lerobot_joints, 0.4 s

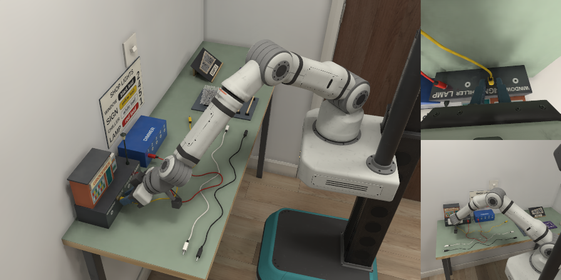R joints -46 54 82 105 -35 -69, 657 445 52, 72 -5 -70, 6 100 0, 22. Torso joints 495. Camera 233 1211 971, 17 -75 -64, -97 -23 1
{"j1.pos": -46.1, "j2.pos": 54.3, "j3.pos": 81.6, "j4.pos": 105.5, "j5.pos": -34.6, "j6.pos": -69.1, "grip.pos": 20, "t1.pos": 494.6}

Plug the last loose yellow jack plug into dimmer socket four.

{"j1.pos": -46.7, "j2.pos": 47.5, "j3.pos": 90.2, "j4.pos": 107.7, "j5.pos": -40.3, "j6.pos": -63.2, "grip.pos": 20, "t1.pos": 494.5}
